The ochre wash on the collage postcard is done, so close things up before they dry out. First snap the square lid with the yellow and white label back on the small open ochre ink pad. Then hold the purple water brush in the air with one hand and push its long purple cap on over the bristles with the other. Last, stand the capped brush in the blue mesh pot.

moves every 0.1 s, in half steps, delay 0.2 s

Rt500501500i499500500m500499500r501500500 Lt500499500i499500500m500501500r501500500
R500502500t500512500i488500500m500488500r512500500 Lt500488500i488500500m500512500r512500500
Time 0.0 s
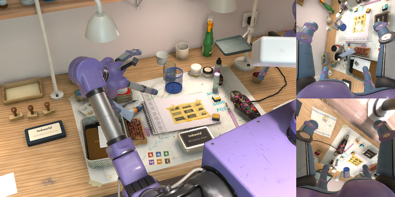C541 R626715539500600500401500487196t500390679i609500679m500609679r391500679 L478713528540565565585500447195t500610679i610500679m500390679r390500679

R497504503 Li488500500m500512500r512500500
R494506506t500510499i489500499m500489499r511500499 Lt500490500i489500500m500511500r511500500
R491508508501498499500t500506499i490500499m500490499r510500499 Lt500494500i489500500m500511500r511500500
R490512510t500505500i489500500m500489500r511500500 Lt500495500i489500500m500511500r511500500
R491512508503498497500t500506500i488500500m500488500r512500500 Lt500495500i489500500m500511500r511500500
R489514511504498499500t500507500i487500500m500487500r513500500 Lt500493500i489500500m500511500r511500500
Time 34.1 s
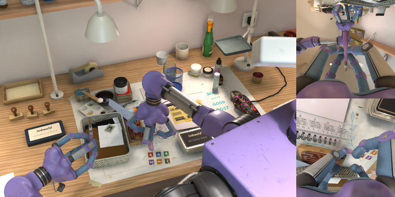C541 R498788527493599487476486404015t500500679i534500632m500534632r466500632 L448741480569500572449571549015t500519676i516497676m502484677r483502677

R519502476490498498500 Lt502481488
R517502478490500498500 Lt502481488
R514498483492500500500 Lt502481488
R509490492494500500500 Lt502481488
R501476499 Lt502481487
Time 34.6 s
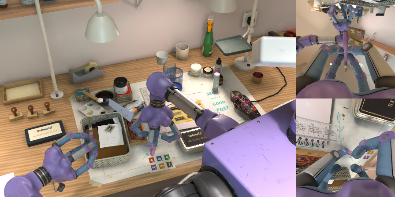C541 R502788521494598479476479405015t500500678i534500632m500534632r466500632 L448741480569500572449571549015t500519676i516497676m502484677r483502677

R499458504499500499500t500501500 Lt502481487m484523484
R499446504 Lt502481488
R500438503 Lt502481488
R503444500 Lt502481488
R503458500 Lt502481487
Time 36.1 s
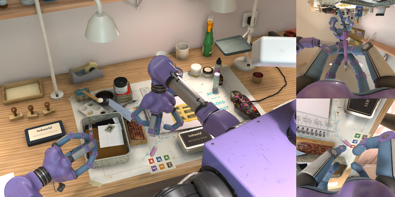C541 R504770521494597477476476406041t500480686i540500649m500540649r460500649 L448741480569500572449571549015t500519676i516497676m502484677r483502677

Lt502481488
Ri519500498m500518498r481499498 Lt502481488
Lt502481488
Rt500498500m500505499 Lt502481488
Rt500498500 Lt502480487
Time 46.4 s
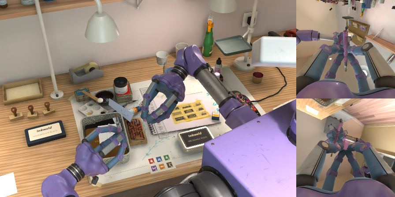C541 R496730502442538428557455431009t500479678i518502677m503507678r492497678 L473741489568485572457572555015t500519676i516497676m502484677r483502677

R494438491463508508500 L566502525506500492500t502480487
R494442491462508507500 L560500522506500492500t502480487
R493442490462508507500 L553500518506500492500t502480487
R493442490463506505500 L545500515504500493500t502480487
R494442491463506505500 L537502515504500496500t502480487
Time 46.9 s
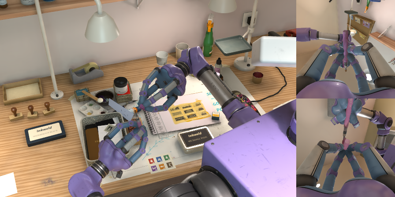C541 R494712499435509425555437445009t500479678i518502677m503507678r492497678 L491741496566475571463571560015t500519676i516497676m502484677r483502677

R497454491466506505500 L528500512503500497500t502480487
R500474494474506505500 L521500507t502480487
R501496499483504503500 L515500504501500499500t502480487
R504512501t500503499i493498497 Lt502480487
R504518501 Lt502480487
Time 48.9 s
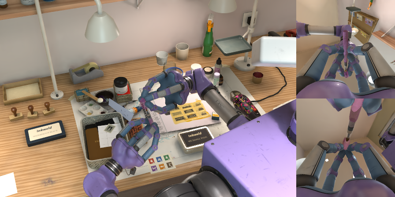C541 R496707497432472432567440457009t500479678i518502678m503507679r492497679 L499741499565470570465570562015t500519676i516497676m502484677r483502677

R503522503 Lt502480487
R506522503 Lt502480487
R506524503 Lt502480487
R506522503 Lt502480487
R503516503 Lt502480487
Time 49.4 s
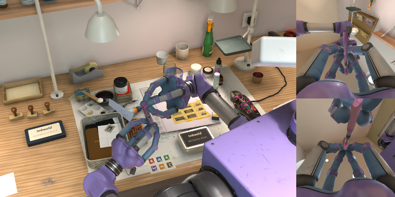C541 R498713498432472432567439457010t500478678i518501678m503507679r492497678 L499741499565470570465570562015t500519676i516497676m502484677r483502677

R501510501 Lt502480487
Lt502480487
Lt502480487
Lt502480487
Lt502480487
Ri497499499m497497498r503503498 Lt502480487
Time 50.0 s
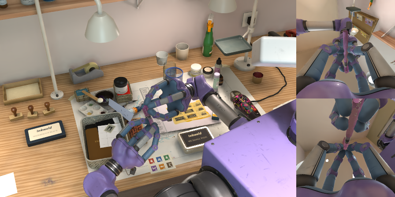C541 R498716499432472432567439457010t500478678i518501678m503507679r492497678 L499741499565470570465570562015t500519676i516497676m502484677r483502677

R500498500t500500499i501499500m497505500r495503500 Lt502480487
R500496500t500497500i505499500m498514500r487503500 Lt502480487
Rt500496501i506498501m498516501r484503501 Lt502480487
R500500500501500499500i506498501m499513501r488501501 Lt502480487
R499502499503500494500i503499501 Lt502480487r525484483
R499502499506500489500m500503500 Lt502480487
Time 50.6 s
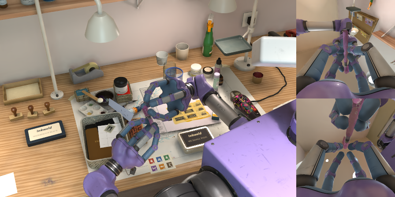C541 R498715499432473432567439457023t500476678i522501678m500518678r481500678 L499741499565470570465570562015t500519676i516497676m502484677r483502677

R499502499510498482500 Lt502480487
R497502500512498478500 Lt502480487
R497502500512498478500 Lt502480487
R499504499512498478500 Lt502480487
R497504497513498476500 Lt502480487
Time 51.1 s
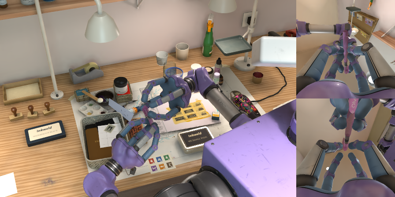C541 R497716498430488430558434453031t500474679i525500679m500525679r475500679 L499741499565470570465570562015t500519676i516497676m502484677r483502677

R497504497513500476500 Lt502480487
R496502499513500476500 Lt502480487
R496502499512498478500 Lt502480487
R496502499513498479500 Lt502480487
R499502499510498482500 Lt502480487
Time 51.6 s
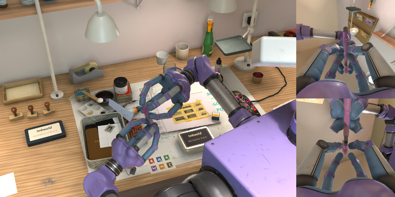C541 R497718498430512429544429445031t500474679i525500679m500525679r475500679 L499741499565470570465570562015t500519676i516497676m502484677r483502677

R499502499507498487500 Lt502480487
R499500499504498493500 Lt502480487
Lt502480487
Lt502480487
Lt502480487
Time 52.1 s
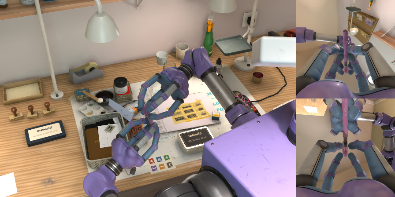C541 R496719497434525429536428441031t500474679i525500679m500525679r475500679 L499741499565470570465570562015t500519676i516497676m502484677r483502677

Rt500506500i494500500m500495500r505500500 Lt502480487
Lt502480487
Rt500503500i494500500m500494500r506500500 Lt502480487
Rt500505497i493500496m500494497r506500497 Lt502480487
Rt500513493i482500490m500483490r517500490 Lt502480487
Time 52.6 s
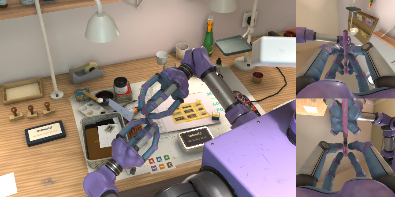C541 R496719497434525429536428441026t500477680i523500680m500523680r477500680 L499741499565470570465570562015t500519676i516498676m502484677r483502677

Rt500520488i472499482m500473482r527501482 Lt502480487
Rt500522487i470499480m499471481r529502481 Lt502480487
Ri471497481m498473483r527503483 Lt502480487
Ri472496482m497474484 Lt502480487
Rr525504484 Lt502480487
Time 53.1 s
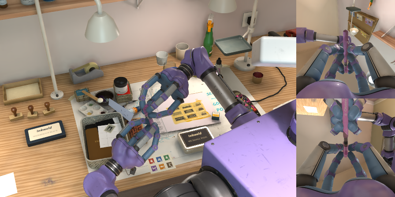C541 R496719497434525429536428441019t500481678i519502678m502519677r482498677 L500741499565471570465570562015t500519676i516498676m502484677r483501677

Ri472495482m496474484 Lt502480487
R500500500 Lt502480487
R499500499504500501500 Lt502480487
R499504499i472494482r525505484 Lt502480487
R501508499 Lt502480487
R504512501i476490484m494478486r523508485 Lt502480487
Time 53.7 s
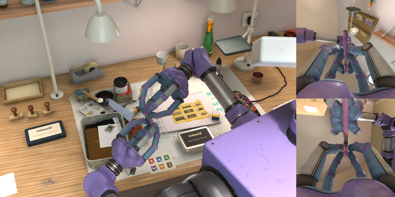C541 R496719497434526430536429440018t500481678i519502678m502518677r482498677 L500741499565471570465570562015t500519676i516497676m502484677r483502677

R506514503 Lt502480487
R506518503501500499500i476489484r523509485 Lt502480487
R506520503i476488484m494478486 Lt502480487
R506520503i476486484 Lt502480487
R506522503m493477485r524509485 Lt502480487
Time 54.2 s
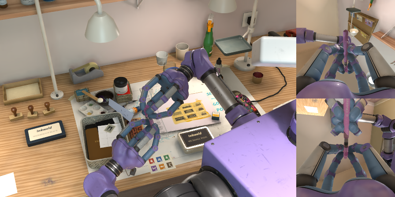C541 R496721497434526430537430439015t500483677i516505676m502517676r483497676 L500742499565471570465571561015t500519676i516498676m502484677r483502677

R507522504 Lt503480487
Ri477484484m493476485r524510484 Lt500484491i476502485m498523485r524498484
Rt500517490i476495484m499475484r525502484
hold
Lm493520486r519493487
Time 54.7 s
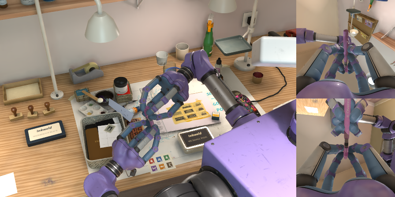C541 R497722497433525430538430439015t500483677i516505676m501517676r483498677 L500743499565472570465571561014t500519677i516498677m503485676r484503677

R504508501
R503500500
R501494499i476492484m497475484r524504484 Li476504484m492520487r518492488
R499490499501498499500
R499488499506498500500
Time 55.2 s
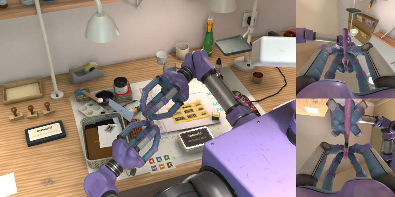C541 R497723498433526430537430439014t500484677i515507676m503517676r484497676 L500742499565472570465571561012t500518676i516497677m506487675r487506675

R499490499 L497498500
R500492497504500501500 Li476506484m491521486r519492487
Rt500517489m496477485r523506485
hold
hold
